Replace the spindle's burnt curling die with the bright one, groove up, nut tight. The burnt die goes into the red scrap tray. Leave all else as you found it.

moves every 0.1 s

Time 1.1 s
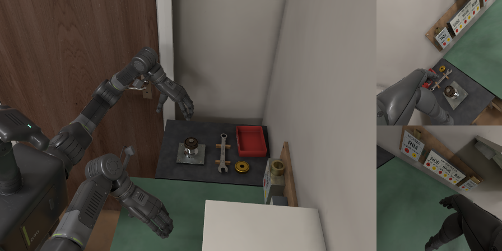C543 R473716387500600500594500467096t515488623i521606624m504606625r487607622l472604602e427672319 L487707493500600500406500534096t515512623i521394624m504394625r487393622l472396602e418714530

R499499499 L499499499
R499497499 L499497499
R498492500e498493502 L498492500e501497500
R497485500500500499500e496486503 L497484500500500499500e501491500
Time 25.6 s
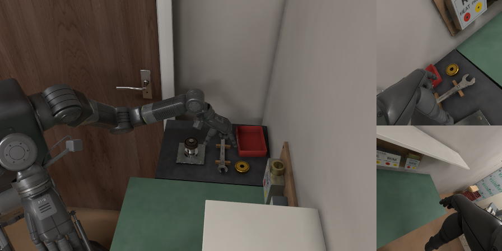C543 R436670345500600500557500418096t515488623i521606624m504606625r487607622l472604602e353626325 L532746493500600500401500511070t515511623i515395624m506456574r490460566l479461560e435722500

L498498499500503500500t500486501i500511502
L497497499500507500500t500487497i500515498
L495495500500512500500t500489491i500513493
L494494500500517500500t501487483i500512487
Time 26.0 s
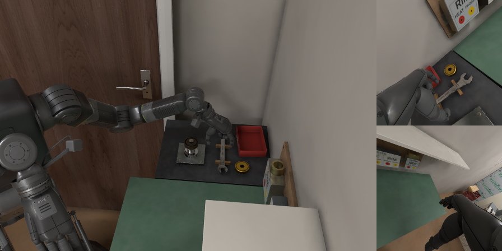C543 R436670345500600500557500418096t515488623i521606624m504606625r487607622l472604602e353626325 L531745492500600500402500521044t515493621i515412623m506456574r490460566l479461560e434721501

L492493500500521500500i501511485
L491492499500525500500t501490490i501511489
L490491499500529500500t500489496i501510495
L489493499500531500500t501491499
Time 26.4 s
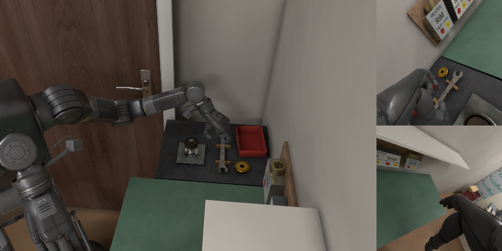C543 R436670345500600500557500418096t515488623i521606624m504606625r487607622l472604602e353626325 L528743493500600500415500553024t517480607i516426608m506456574r490460566l479461560e435716505

L489494500500532500500t500498499i500501499r500500499
L488495500500534500500t500502500i500502500r500499500
L487496499500536500500t500501500i500503500
L487498499500537500500t500498500
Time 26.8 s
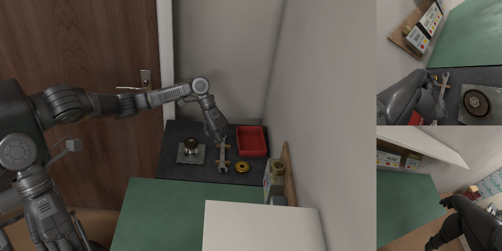C543 R436670345500600500557500418096t515488623i521606624m504606625r487607622l472604602e353626325 L523741493500600500449500586019t517478606i517430608m506456574r490459566l479461560e440710508

L487499499500538500500t500498500i500501500
L487499499500538500500t500497499i500503499m500500499r500500499l500500499
L487498500501538500500t500498500i500501500m500500501r500501500l501500500
L487498500501538500500t500499500i500502500m501500500l501500500e519472505
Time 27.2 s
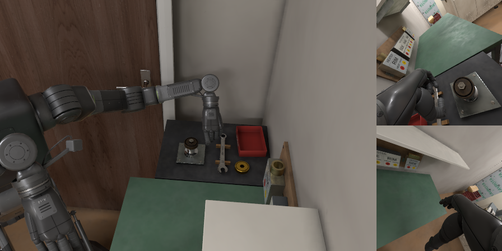C543 R436670345500600500557500418096t515488623i521606624m504606625r487607622l472604602e353626325 L518741493500600500501500600015t517474606i517433607m506457574r490459566l479461559e447703509

L487499499500538500500t500501501i500500501m500500501l500500501e518464509
L487499499500538500500t501500500e518463507
L487499500500537500500e517474500
L487498500500537500500t500499500e516479497
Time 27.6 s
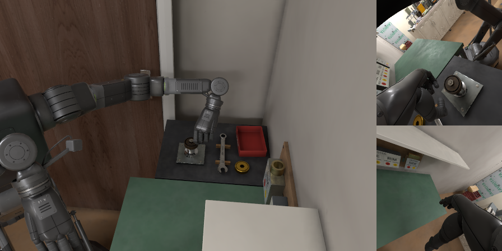C543 R436670345500600500557500418096t515488623i521606624m504606625r487607622l472604602e353626325 L513741493500600500552500585015t517474606i517433608m506457574r490460566l479461560e453690511

L487499499500535500500e514480498
L488499499500533500500e511483498
L488499499500532500500
L488499499500530500500
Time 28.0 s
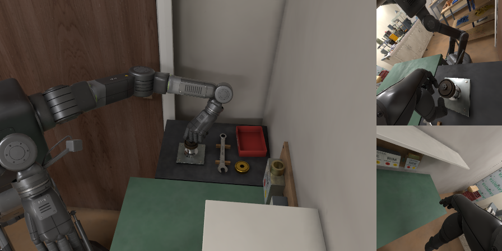C543 R436670345500600500557500418096t515488623i521606624m504606625r487607622l472604602e353626325 L508741493500600500586500551014t517474606i517433608m506457574r490460566l479461560e457684511

L489499499500528500500
L490500500500525500500
L491501500500523500500e502493501
L492505499500517500500e502493501
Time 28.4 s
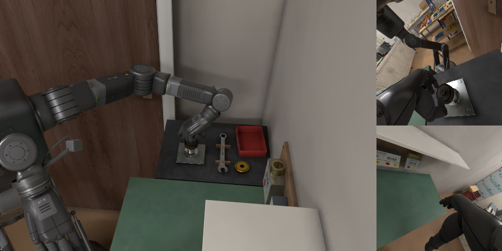C543 R436670345500600500557500418096t515488623i521606624m504606625r487607622l472604602e353626325 L504741493500600500599500516014t517474606i517433608m506457574r490460566l479461560e457682511

L495508499500510501500t500499500i500502500
L497509499500505500500t501495500i501505500
L499508499i501506500
L499506499t500496500i500506500
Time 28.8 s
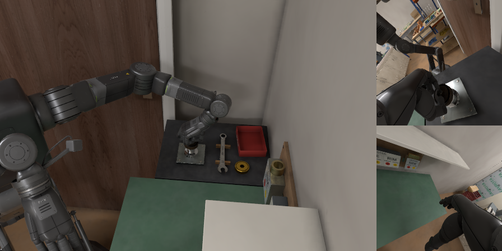C543 R436670345500600500557500418096t515488623i521606624m504606625r487607622l472604602e353626325 L503745493500600500600500506009t518470606i518437608m506457574r490460566l479461560e457681511

Lt500498500i500505500
Lt500501499i500501499l500500499
Lt500499498i501502498m500500498r500499498l500500498
Lt500496497i501504497m500500497r500500497l501500497
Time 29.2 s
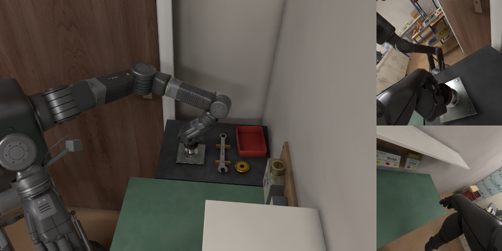C543 R436670345500600500557500418096t515488623i521606624m504606625r487607622l472604602e353626325 L503746493500600500600500506007t518470606i518440607m506457574r490460566l478461559e458681511

Lt500496498m500500497r500500497
Lt500495499i500506499m500500497r500500497l501499497
L499499499501499500500m500500497r500500497
L499499499501498500500i501506498m500500497r500500497l500500498
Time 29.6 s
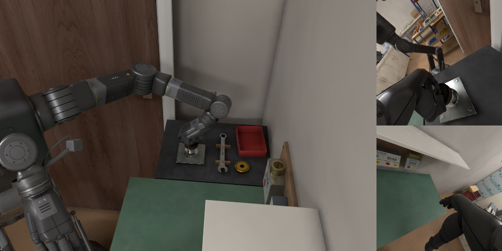C543 R436670345500600500557500418096t515488623i521606624m504606625r487607622l472604602e353626325 L503746493500600500600500506005t518468606i518440608m506457570r490460562l479460556e458681511

L499500499500490500500i501506497m500500497r500500497l500500498
L499500499499479500500
L500500499500465500500m500500497r500499497l500499498
L500500499500452500500e482516508
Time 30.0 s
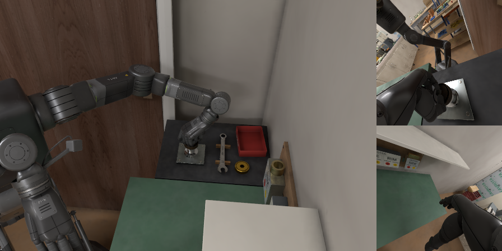C543 R436670345500600500557500418096t515488623i521606624m504606625r487607622l472604602e353626325 L503746493500600500594500533005t518468606i518440608m506456567r491460559l479460553e455684512

L500500500500444500500m500500497l500499498
L500500500500442500500m500499498r499499499
L500500500500441500500e459523515
L499500500500442500500
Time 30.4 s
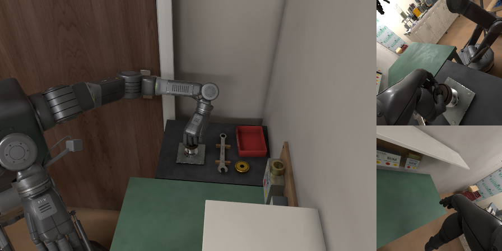C543 R436670345500600500557500418096t515488623i521606624m504606625r487607622l472604602e353626325 L504746494500600500543500591005t518468606i518440607m506456564r490459557l478459552e442693517

L499500500500442500500m500499499r500499499l500499499e450533506
L499500500500441500500
L499500500500441500500
L498500500500441500500
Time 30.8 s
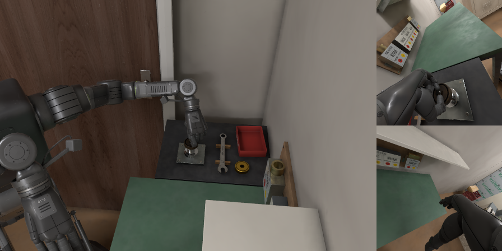C543 R436669345500600500557500418096t515488623i521606624m504606625r487607622l472604602e353626325 L504746494500600500463500593006t517468606i518440607m506455563r490458556l478458551e422704520

L498500500500442500500e455520494
L498500500500441500500
L498500499500442500500e472523485
L498500499500442499500
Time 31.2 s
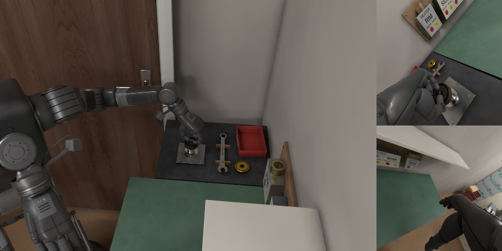C543 R436669345500600500557500418096t515488623i521606624m504606625r487607622l472604602e353626325 L504746495499600500411499546005t517467606i518439608m506455563r490458556l478458551e407712516

L498500499500441500500
L498500499501441500500e509534467
L498500498501442500500
L498500498500442500500
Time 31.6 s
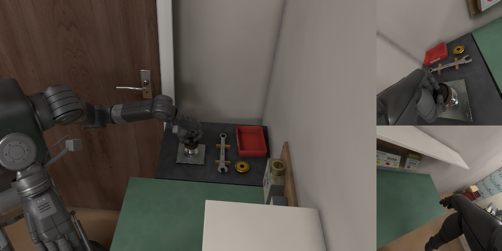C543 R436669345500600500557500418096t515488623i521606624m504606625r487607622l472604602e353625325 L503746495500600500409500458005t517467606i518439608m506455563r490458556l478458551e409725504

L498500498500441500500
L498500498500442500500
L499499499501451500500e541517455
L500499499501464500500e534521435
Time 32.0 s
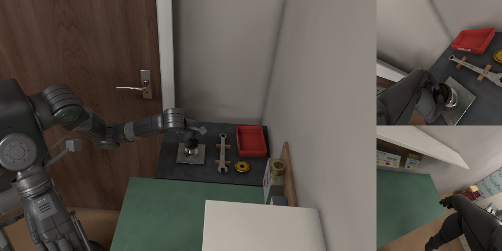C543 R436670345500600500557500418096t515488623i521606624m504606625r487607622l472604602e353626325 L503746495501600500465500407005t517468606i518440608m506455563r490458556l478458551e425733487

L499499499500476501500t501498499i501504498e526519429
Lt501499500i500501500e515510450
L499500499500501501500t500501500i500499500
L499500499501514500500t500502500i500498500
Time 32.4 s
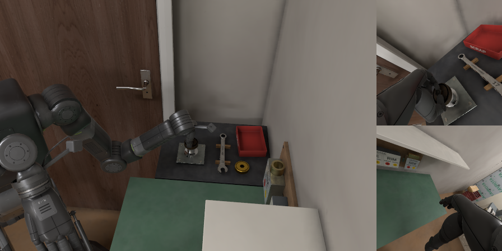C543 R436670345500600500557500418096t515488623i521606624m504606625r487607622l472604602e353625325 L503746494500600500483500401006t518468606i518439608m506455563r490458556l478458551e431738468

L499500500500527500500t500502500i500498500
L499500501500541500500t500503500i500497500
L500499500500552500500t500504500i499494500m500501503r500501502l500501501
L500499500500557500500i499494500m500501506r500503503l501503503
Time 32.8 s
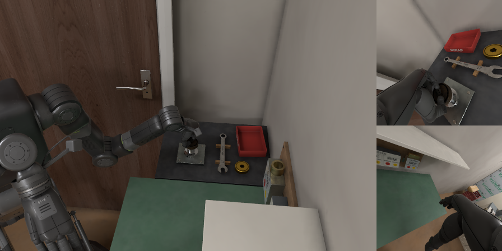C543 R436670345500600500557500418096t515488623i521606624m504606625r487607622l472604602e353626325 L503746495500600500443500418010t518471606i518437607m506455563r490458556l478458551e420739477

L501499500500559499500i499495500r500501506l500501504
L501499500500558499500i499496501m500500506r500501504l500501503
L501499499499557499500m500500505r500500503l500501506
L501499499499558500500m500501505r500500502
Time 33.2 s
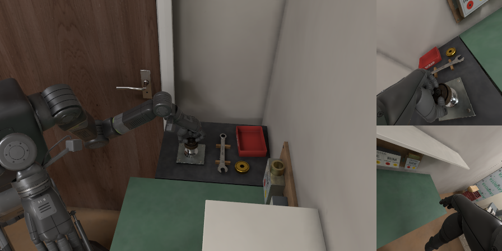C543 R436670345500600500557500418096t515488623i521606624m504606625r487607622l472604602e353626325 L503746495500600501400500496015t518473606i517430607m506456571r490460562l478461556e410732494

L501500498499557500500i500500501r500500502
L501500498500558500500r500500502e518472532
L500500498499557500500i500501501r500500502l501500501
L500500498499558500500i500501501r500500502
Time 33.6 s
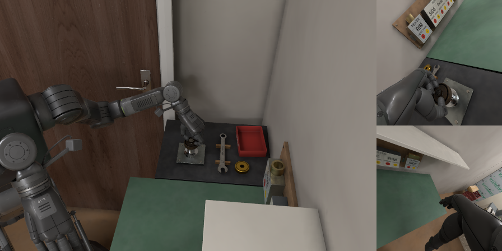C543 R436670345500600500557500418096t515488623i521606624m504606625r487607622l472604602e353626325 L504746495500600500428500570015t518474606i517431607m506457574r490460564l478461559e416720508

L500500498500558500500r500500502
L500500497500559500500i500501501
L499500497500559500500e547466508
L498500498500558500500e546458508
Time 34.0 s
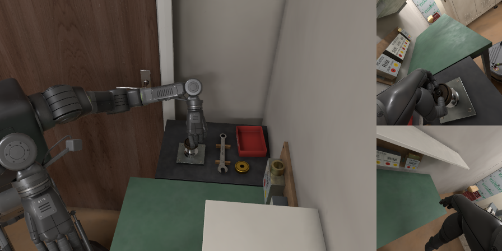C543 R436670345500600500557500418096t515488623i521606624m504606625r487607622l472604602e353626325 L504746494500600500492500600014t518473606i517433608m506457574r490460566l479461560e433707514

L498499498501558500500e545453506
L498500498501558500500e544458498
L499500498500558500500
L498500500500558500500
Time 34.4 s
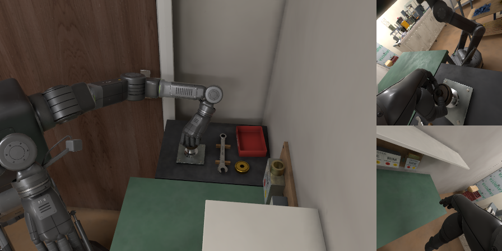C543 R436670345500600500557500418096t515488623i521606624m504606625r487607622l472604602e353626325 L503746493500600500575500566013t518473606i517433608m506457574r490460566l479461560e450691513

L498500500500554500500t500497500i500504500e523477491
L498500499500543500500t500496500i501505500
L498499499500530500500t500496500
L499499500500515499500t500497500i501504500
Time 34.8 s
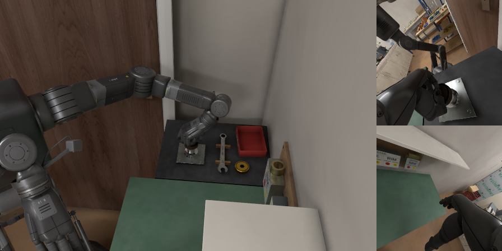C543 R436670345500600500557500418096t515488623i521606624m504606625r487607622l472604602e353626325 L503746493499600500600501509008t518470606i518437607m506457574r490460566l479461560e457684511

L500499499500500499500t500502500i499500500
L500499499500485500500t500500499i500502499m500500499r500500499l500500499
L500499499500472500500t500497498i500503498m500500497r500500497l500500497
L500499499500458500500i501504498l501500497
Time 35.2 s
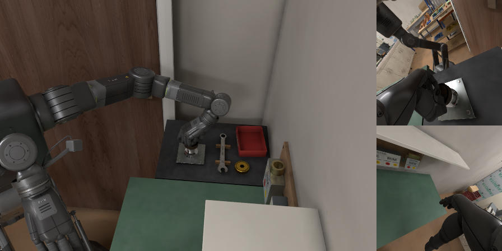C543 R436670345500600500557500418096t515488623i521606624m504606625r487607622l472604602e353626325 L503746493500600500597500525007t518470606i518439607m506457573r490460565l479461559e456686511

L500499499500447500500t500496499i501504499m500500497r500500497e478518509
L500499500500443500500t500499500i500502500m500500497r500500497l501499497
L500499500501443500500m500500497
L500499500500442500500t500498499i500503499m500500497r500500497
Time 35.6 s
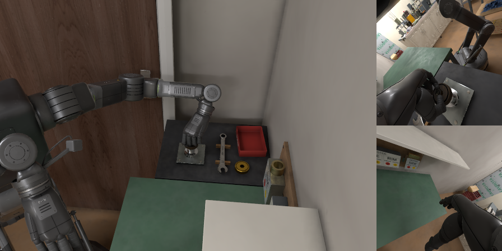C543 R436670345500600500557500418096t515488623i521606624m504606625r487607622l472604602e353626325 L504746494500600500552500585005t517468606i518440607m506457569r490460561l479460555e445695515

L499499500500442500500t501498499m500500497r500500497l500500498
L499499500500442500500t501497498i501504498m500500497l500500498e451523508
L499499500501443500500i501505498m500500497r500499498l500500498
L499499500501443500500m500499498l500499498
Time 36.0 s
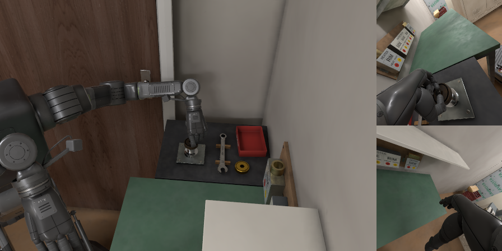C543 R436670345500600500557500418096t515488623i521606624m504606625r487607622l472604602e353626325 L504746494499600500473500596004t518467606i518439607m506457565r491460558l479460553e425704519

L498499499501443499500m500499498r499499499
L498500499500442499500r499499499
L498500499500442500500e467521487
L498500499500442500500t500498499m500499499r500499499l500499499
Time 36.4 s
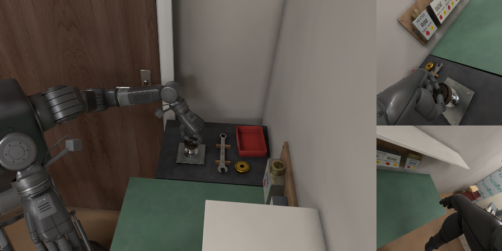C543 R436669345500600500557500418096t515488623i521606624m504606625r487607622l472604602e353626325 L503746495499600499411500546004t518467605i518439607m506456563r490459557l479459552e408712516

L498499498501443500500t500496499i501508497r500499499e491530475
L498499498501443500500
L499499498501442500500
L499499498502442501500
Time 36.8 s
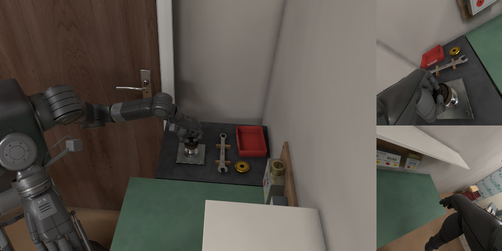C543 R436670345500600500557500418096t515488623i521606624m504606625r487607622l472604602e353626325 L503746495500600499403500477004t517467606i518440607m506455562r490458556l478458551e408724505

L498499498502442501500
L499499498501442501500
L499499498501446501500
L500498499501459500500e536515452
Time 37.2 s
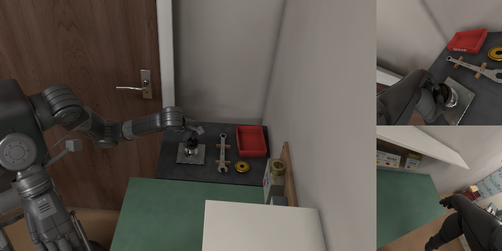C543 R436670345500600500557500418096t515488623i521606624m504606625r487607622l472604602e353626325 L503746495501600499458499409005t517467606i518441607m506455562r490458556l478458551e423733489

L500498499501472500500e528519435
L499498498501481501500e521514440
hold
L499499499
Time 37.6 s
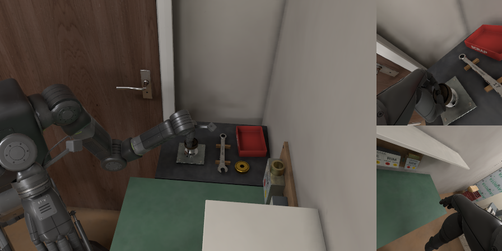C543 R436670345500600500557500418096t515488623i521606624m504606625r487607622l472604602e353625325 L503746494501600499487500401005t517467606i518441608m506455562r490458556l478458551e431738469

hold
Lt501497498i501504498r500499499
Lt501498499i501503499r500499500
L499499499500501500500t500499500i500501500e501501495
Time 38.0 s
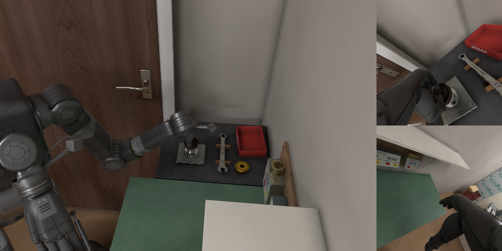C543 R436670345500600500557500418096t515488623i521606624m504606625r487607622l472604602e353626325 L502746494500600500486500401005t518467606i518440608m506455562r490457556l478458551e431738469

L500499499500503500500t500501500i499500500r500501500e500502493
L500499499500512500500t500502500i500499500
L500499500500523500500t500502500
L499499500500538500500t500503500i500498499
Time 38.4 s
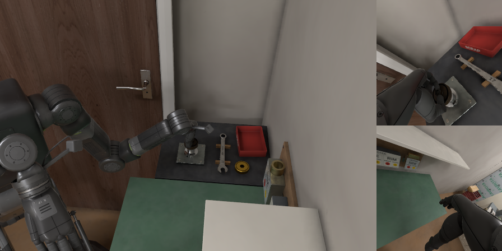C543 R436670345500600500557500418096t515488623i521606624m504606625r487607622l472604602e353626325 L503746494500600500470500405008t517469606i518438608m506455562r490458556l478458551e428739470

L499499500500550500500t499505501i499495499m500500501r500500501l500500501
L500499500500556500500i499493500m500501505r500502503l501502503e462493540
L500499500500558499500t500502500i499495500m500502507r500501506l500502505
L500499500500558499500m500502508r500501504l500501503
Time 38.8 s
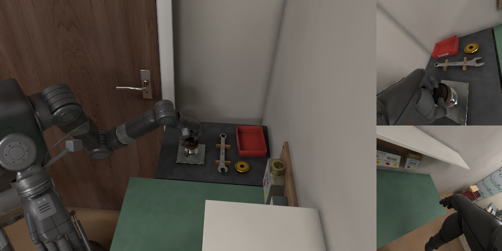C543 R436669345500600500557500418096t515488623i521606624m504606625r487607622l472604602e353625325 L503746494499600500418499442014t517474607i517433607m506456565r490459558l479460553e414737485

L501499500500557499500m500500506l500500502
L501499499499558499500i500500501m500500504r500499504l500499503
L501499499499558500500i500501501m500499503e504473538
L501499499499558500500
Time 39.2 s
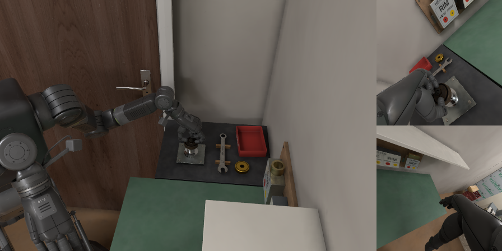C543 R436670345500600500557500418096t515488623i521606624m504606625r487607622l472604602e353626325 L503746495499600501405499530014t517474607i517432608m506457573r490459564l478460557e410726502

L501499498499558500500m500500501r500500502l500500501
L501499498500558499500r500501501e534473521
L500499497500558499500
L500499497500558500500l501501502
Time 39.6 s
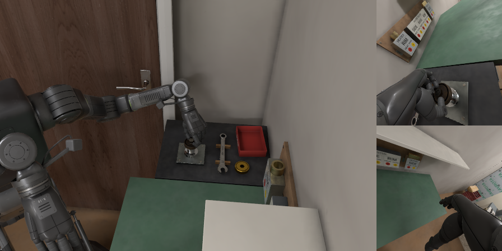C543 R436669345500600500557500418096t515488623i521606624m504606625r487607622l472604602e353626325 L504746494500600500457500590014t517473607i517433608m506457574r490460566l478460558e423715511

L499499497500558500500
L499499497500558500500l501501501e546458510
L499499497500558500500e544455507
L499499498500557500500e543453502
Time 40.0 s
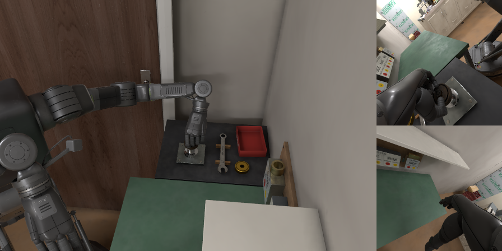C543 R436670345500600500557500418096t515488623i521606624m504606625r487607622l472604602e353626325 L504746494500600500528500596014t517473607i517433608m506457574r490460566l479461560e441699515

L499499499500557500500
L498499499500558499500
L498499498500556499500t500498500i500502500
L498499498500547500500t500495500i500505500e518481493
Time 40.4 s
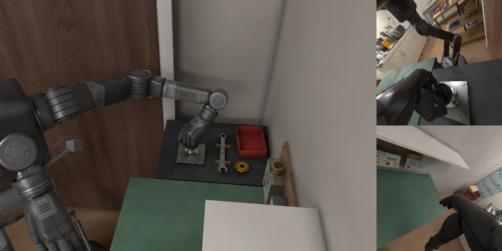C543 R436670345500600500557500418096t515488623i521606624m504606625r487607622l472604602e353626325 L503746493500600500593500537013t517473607i517433608m506457574r490460566l479461560e454688512

L499499499500536500500
L499499500500519500500i500505500
L499499499500504500500t500503500i500503500
L499499499500488500500t500501499i500502499m500500499l500500499
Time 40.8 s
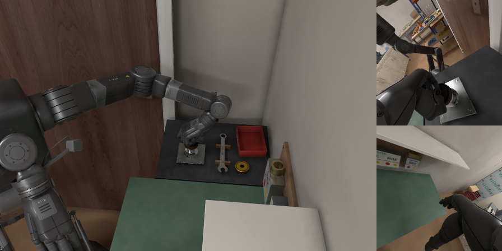C543 R436670345500600500557500418096t515488623i521606624m504606625r487607622l472604602e353626325 L503746493500600500600500505007t517470607i518438608m506457574r490460566l479461560e457684511

L499499499500476500500t500498498i500503498m500500497r500500497l500500498
L500499499500462500500t501494498i501505498l501500497
L501499499500450500500m500500497r500500497e481517507
L500499500500443500500t500498500i500502500m500500497r500500497l501500497
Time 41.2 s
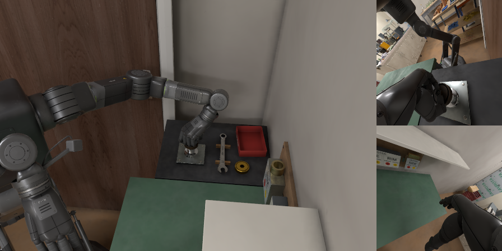C543 R436670345500600500557500418096t515488623i521606624m504606625r487607622l472604602e353626325 L503746493500600500585500553005t517469606i518441607m506457571r490460563l479461557e452689512

L500498501500443500500m500500497r500500497
L500499500500443500500t500498499i500503499m500500497r500500497l500500498e460524511
L499499500500442500500t501497498m500500497l500499498
L499499500500442500500i501504498m500500497r500499498
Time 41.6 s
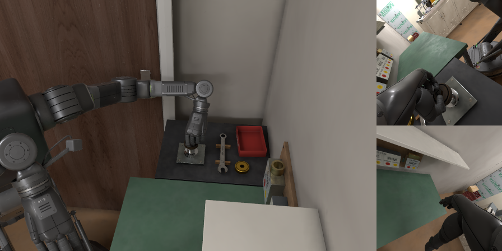C543 R436669345500600500557500418096t515488623i521606624m504606625r487607622l472604602e353626325 L504746494500600500530500595005t517468606i518440607m506457568r491460560l479461554e437699517

L499499500500442500500t501496498i501505498m500500497l500499498
L499499500501443500500m500499498r499499498
L498499500501442500500i501506497m500499498l500499498
L498499499501442499500r499499498
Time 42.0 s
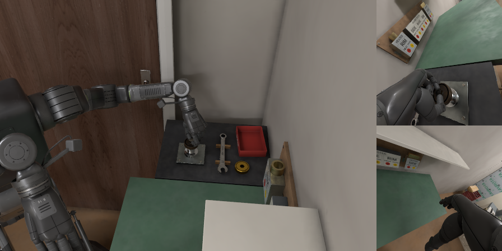C543 R436670345500600500557500418096t515488623i521606624m504606625r487607622l472604602e353626325 L504746495499600500442499582004t517467606i518440607m506456564r490459558l479459552e417708518

L498499499501442499500m500499499l500499499
L498499499500443499500
L498499498500442500500r500498499
L498499498501442500500e500532471
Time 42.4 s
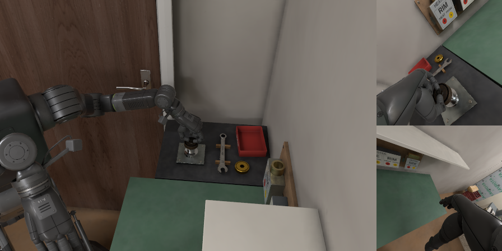C543 R436669345500600500557500418096t515488623i521606624m504606625r487607622l472604602e353626325 L503746495499600499401500513004t517467606i518440607m506455563r490458556l478458551e405716513

L498499498501442500500
L498499498501442500500
L499499498501442501500
L499498498502442501500
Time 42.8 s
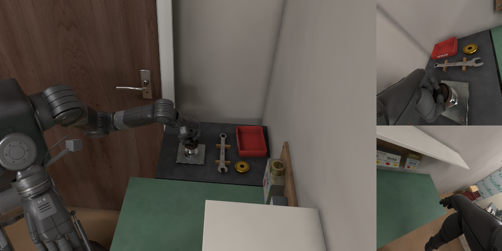C543 R436669345500600500557500418096t515488623i521606624m504606625r487607622l472604602e353626325 L503746495500600499417500445004t517467606i518440607m506455563r490457556l478458551e413729498

L499498498502443501500
L500497499501453500500e540517450
L500497499501466500500e534521430
L499498498501479501500t500498499i500503499e524516435
